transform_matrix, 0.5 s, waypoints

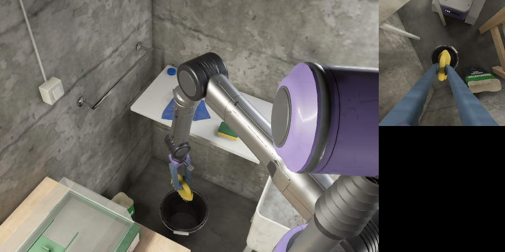R 710 150 615, 13 -15 -98, -25 95 -18, 25. Camera -162 525 2115, 61 -27 -75, -32 -94 7
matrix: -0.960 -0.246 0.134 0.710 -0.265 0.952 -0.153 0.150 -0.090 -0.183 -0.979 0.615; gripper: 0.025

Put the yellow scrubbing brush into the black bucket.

matrix: -0.958 -0.247 0.146 0.749 -0.268 0.952 -0.150 0.113 -0.102 -0.183 -0.978 0.428; gripper: 0.015
